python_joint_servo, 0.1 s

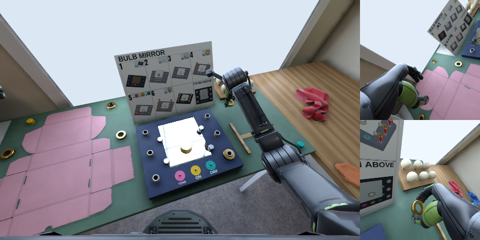R joints 44 15 -27 79 -1 -93 55, 614 -233 66, 0 0 -100, 80 -60 0, 37, tips 15 21 124, 23 72 125, 6 73 125, -10 41 57, -22 41 51. L joints 95 101 -68 107 100 -78 -3, 364 482 311, 0 -1 -100, -98 20 -1, 45, tips 15 -17 125, 23 -76 126, 6 -77 126, -10 -40 66, -22 -39 59. Torso joints 396. Base. Head 0 52. Camera 97 2 578, 62 0 -79, 0 -100 0
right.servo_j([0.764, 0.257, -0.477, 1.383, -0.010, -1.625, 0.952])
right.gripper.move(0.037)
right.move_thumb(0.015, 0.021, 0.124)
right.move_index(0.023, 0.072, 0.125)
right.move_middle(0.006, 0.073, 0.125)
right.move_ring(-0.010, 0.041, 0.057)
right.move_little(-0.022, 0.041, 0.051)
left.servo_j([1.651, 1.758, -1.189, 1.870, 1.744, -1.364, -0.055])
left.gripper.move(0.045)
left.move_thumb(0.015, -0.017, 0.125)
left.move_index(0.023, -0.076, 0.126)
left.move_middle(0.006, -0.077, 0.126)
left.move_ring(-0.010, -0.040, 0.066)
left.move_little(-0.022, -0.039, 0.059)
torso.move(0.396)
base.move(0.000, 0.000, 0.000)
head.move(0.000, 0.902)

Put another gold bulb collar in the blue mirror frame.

right.servo_j([0.730, 0.220, -0.523, 1.544, -0.028, -1.750, 0.967])
right.gripper.move(0.022)
right.move_thumb(0.015, 0.034, 0.122)
right.move_index(0.023, 0.067, 0.124)
right.move_middle(0.006, 0.066, 0.123)
right.move_ring(-0.010, 0.043, 0.056)
right.move_little(-0.021, 0.042, 0.051)
left.servo_j([1.650, 1.759, -1.191, 1.872, 1.743, -1.361, -0.055])
left.move_thumb(0.016, -0.017, 0.125)
left.move_middle(0.006, -0.076, 0.126)
left.move_little(-0.021, -0.039, 0.058)
